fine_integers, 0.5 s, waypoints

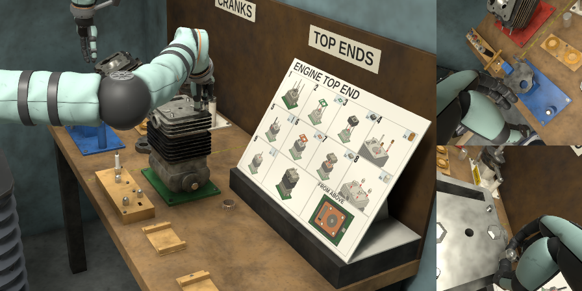R 618 -109 993, -1 0 -100, 76 65 -1, 4, tips 15 27 90, 16 50 92, 5 38 53. L 455 229 1047, -1 -42 -91, 0 -91 42, 32, tips 13 -16 105, 20 -61 105, 5 -62 105. Base. Camera 95 -1165 1477, 42 79 -44, 89 -46 2
61818,-10865,99276,-13167,-28471,83,372,1465,2735,9027,1597,4965,9180,537,3769,5292,45518,22942,104697,27069,-58,-153,3250,1276,-1642,10486,2030,-6124,10544,512,-6179,10533,0,0,0

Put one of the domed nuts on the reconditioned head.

61491,-10961,99186,-26164,-17295,-18,0,1602,3574,8658,1721,3983,8679,539,3724,5316,45542,22977,104684,27070,-59,-141,3255,1239,-1614,10488,2047,-6143,10582,503,-6212,10522,-8,-9,-4
